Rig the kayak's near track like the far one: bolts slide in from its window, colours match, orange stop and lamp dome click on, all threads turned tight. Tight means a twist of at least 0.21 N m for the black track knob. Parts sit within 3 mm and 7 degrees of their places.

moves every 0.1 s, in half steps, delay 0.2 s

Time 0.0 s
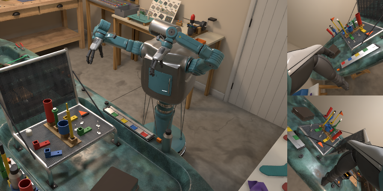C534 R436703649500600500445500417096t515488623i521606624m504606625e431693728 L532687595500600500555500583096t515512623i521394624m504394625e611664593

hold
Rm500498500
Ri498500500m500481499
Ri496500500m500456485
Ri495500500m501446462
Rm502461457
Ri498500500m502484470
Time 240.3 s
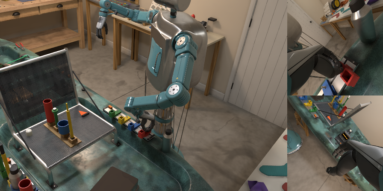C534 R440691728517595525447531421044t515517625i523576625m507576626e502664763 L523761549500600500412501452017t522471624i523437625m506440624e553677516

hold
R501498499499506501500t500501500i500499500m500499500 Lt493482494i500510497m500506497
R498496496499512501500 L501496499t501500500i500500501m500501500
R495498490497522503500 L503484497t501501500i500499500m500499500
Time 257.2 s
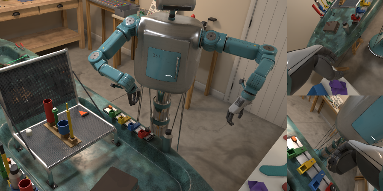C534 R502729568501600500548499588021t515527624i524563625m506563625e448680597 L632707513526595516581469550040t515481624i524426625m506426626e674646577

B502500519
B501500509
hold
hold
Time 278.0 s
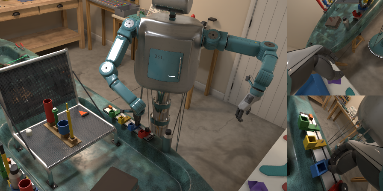C534 R508761563500600500536500593024t515524624i524563626m507563625e460691589 L643707520525595519576469558040t515481624i524426625m506426626e679646588

R500500500500610500500t502509498i499497498m500498498
R499500498500610500500t502514497i499494498m499495497
R499500498499612498500t502514497m499494498
R500500500499612498500i499494499m499493498
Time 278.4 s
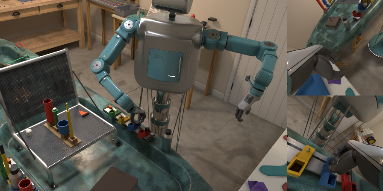C534 R508761563499600500592501539021t515526624i524562625m507564625e447694604 L642707520525595519576469558040t515481624i524426625m506426626e679646588

R500500500499608498500t501511497
R500500500500606500500i499493498
R500500500500606500500m500493497
R502500499497604499500t501509498i499494498m500494497
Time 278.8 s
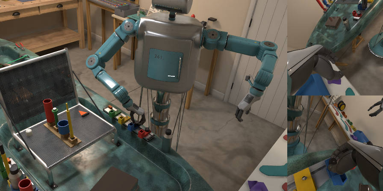C534 R508761563499600501595501469020t515527624i524562625m506564625e440695618 L642707520525595519576469558040t515481624i524426625m506426626e679646588

R502500499497606499500t501504499i499498499m500498499
R499498498498604501500t501500500i500501500m500501500
R497498499498540501500t500499500i500502500m500502500
R500500500498452501500t500499500i500502500m500502500
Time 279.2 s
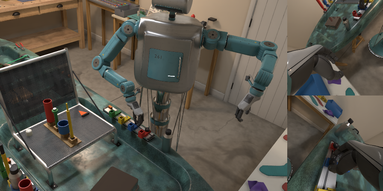C534 R508761563501600501547500412022t514526624i524562625m506564625e446705636 L642707520525595519576469558040t515481624i524426625m506426626e679646588

R500502500501404502500t500498500i500503500m500502500
R497502499501394502500t500498500i500503500m500502500
R498500501500394500500t500499500i500504500m500503500e464446409
R500498500502394499500t500501500i500504500
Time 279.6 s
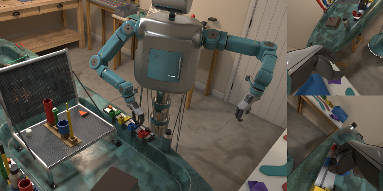C534 R508761563499600500573501432026t515524624i524565625m506567625e443702632 L642707520525595519576469558040t515481624i524426625m506426626e679646588

R502498499502392499500
R502500499501390497500
R503500501501388497500
R503498501502388499500
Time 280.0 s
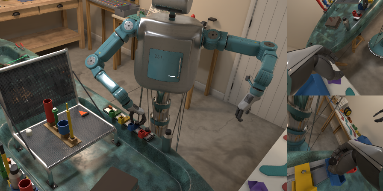C534 R507761563499600500600501503029t515525624i524569625m506569625e440693613 L642707520525595519576469558040t515481624i524426625m506426626e679646588

R503498501500388500500t500499500
R501500502500388500500t501500500m500499500
R500500500501388502500i500496500m500495500
R501498497501390502500t499499500
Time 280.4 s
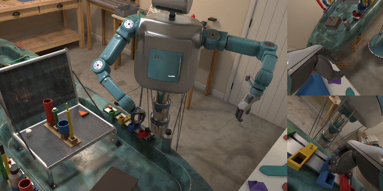C534 R508761563501600499566500575029t516525624i524569625m506569625e451691596 L642707520525595519576469558040t515481624i524426625m506426626e679646588

R502498499501446502500i500496500m500495500
R503500501501532502500i500496500m500495500
R499502503501590502500i500496500m500495500e446510541
R498502501500608500500i500495500m500494500
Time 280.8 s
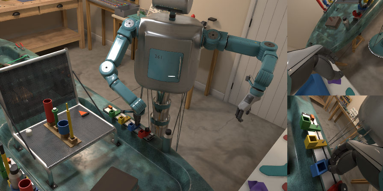C534 R508761563500600500521500598025t515524624i524565625m506564626e463689586 L643707520525595519576469558040t515481624i524426625m506426626e679646588

R499500498500612500500i500495500m500500499
R499500498500612500500t501501500i499500500m500498499
R499502498500612500500t501507499i499499499m500496498
R499500498499612498500t501511498i499496498m500492497
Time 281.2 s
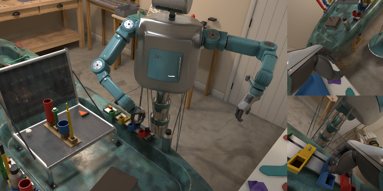C534 R508761563499600500584500555023t515523624i524561626m506562626e451692597 L642707520525595519576469558040t515481624i524426625m506426626e679646588

R497500497499610498500t501513497i499494498m500490496
R497500499499608498500m499490496e477518587
R497500499498606501500t501510498e502536593
R498500501498606501500
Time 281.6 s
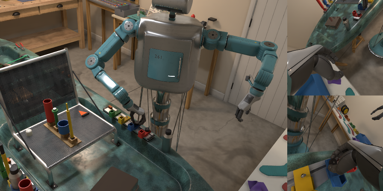C534 R508761563500600501597500477020t515527624i524561625m507563626e440694615 L643707520525595519576469558040t515481624i524426625m506426626e679646588

R497500499498608501500
R497500499500610500500m500489496
R494498501498592501500
R492498501498550501500
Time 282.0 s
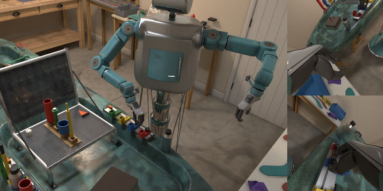C534 R509761563500600501553501415020t516527624i524561625m506563626e445704634 L642707520525595519576469558040t515481624i524426625m506426626e679646588

hold
R495500502501504502500
Rt498510498
hold
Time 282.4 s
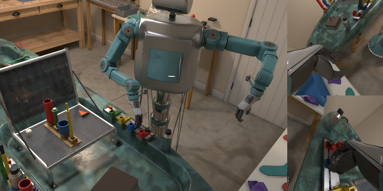C534 R508761562501600500524500403020t517527624i524562625m507563626e456711643 L643707520525595519576469558040t515481624i524426625m506426626e679646588

R496500502500498500500t499505499i499496499m499494498
R496500502500494500500t500501500i500499500m500499500
R496500502499472503500t500499500i500501500m500501500
R499502503501432502500t500498500i500501500m500501500
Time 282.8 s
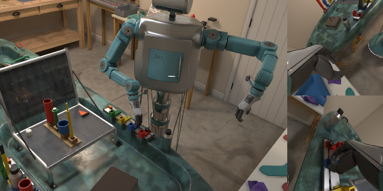C534 R508761562501600500526500403021t517526624i524562626m507564627e455711642 L642707520525595519576469558040t515481624i524426625m506426626e679646588

R501502502501402502500t500498499i500502499m500502499
R498500501500392500500t500497500i500503500m500503500
R496500502501392497500t500497500i500503500m500504500e455440408
R497498499501394497500t499499500i500504500
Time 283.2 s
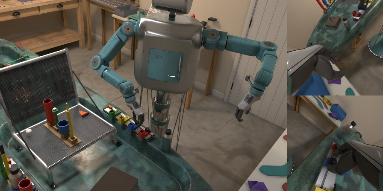C534 R508761563499600500570501429025t517525624i524564625m507566626e444703633 L642707520525595519576469558040t515481624i524426625m506426626e679646588

R500498500500394500500t499501500m500504499
R502498499500392500500m500502499
R502498499502390499500t499501500
R502498499502390499500m500499499
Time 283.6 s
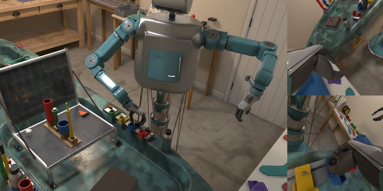C534 R507761563499600499600501499031t516523624i524569625m507570626e439693615 L642707520525595519576469558040t515481624i524426625m506426626e679646588

R503498501502390499500
R503498501500390500500
R500500500500390500500i500496500m500496500
R499500498501390502500
